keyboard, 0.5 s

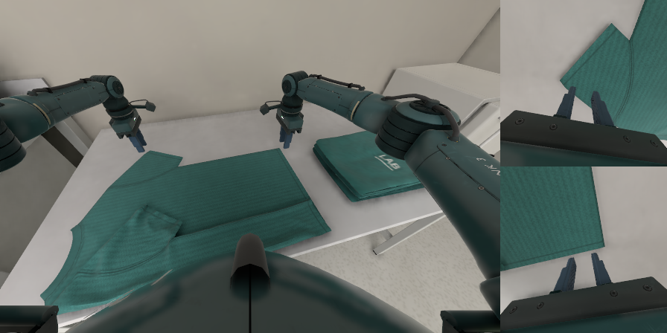R 129 389 507, 0 100 0, -25 0 97, 30. L -402 393 489, 1 100 -1, 26 -2 -97, 30. Base. Head 0 46. Camera 463, 0 72 70, 100 0 0

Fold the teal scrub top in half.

L> w1 B 28 7 0.0
